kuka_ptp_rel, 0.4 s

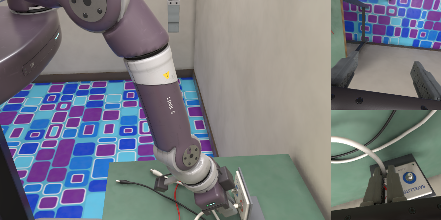R joints 14 62 26 76 -57 -20 43, 563 -251 860, 49 18 -86, -8 98 15, 11. L joints -3 25 6 107 0 42 3, 447 171 1119, 0 0 -100, 0 100 0, 94. Torso joints 837. Base. Camera 450 -712 1410, -3 83 -55, 100 2 -1

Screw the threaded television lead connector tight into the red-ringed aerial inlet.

R: PTP_REL {A1 10.49, A2 18.41, A3 -18.09, A4 -5.13, A5 -36.52, A6 -25.09, A7 39.80}
R: GRIP(7.9)
L: PTP_REL {A1 0.01, A2 0.06, A3 -0.01, A4 -0.07, A5 0.01, A6 0.03, A7 -0.02}
